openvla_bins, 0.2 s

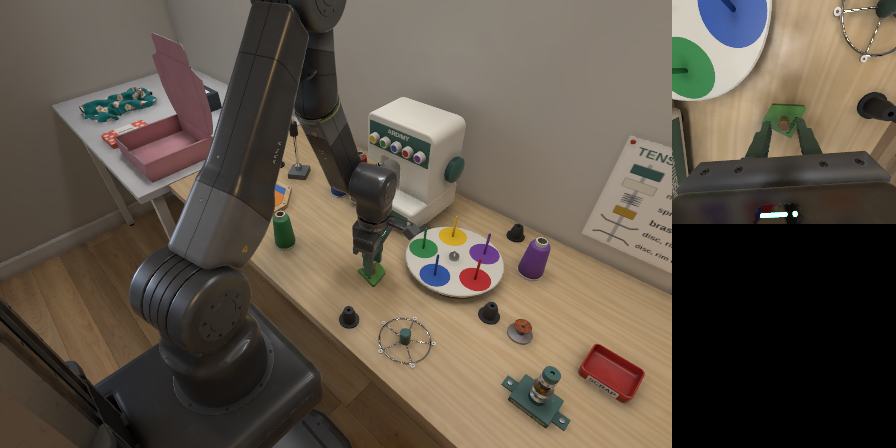R 87 93 906, 5 75 66, -49 59 -64, 36. Base. Camera 709, -5 -75 -66

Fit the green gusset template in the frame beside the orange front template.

128 132 131 128 128 128 83 128 128 128
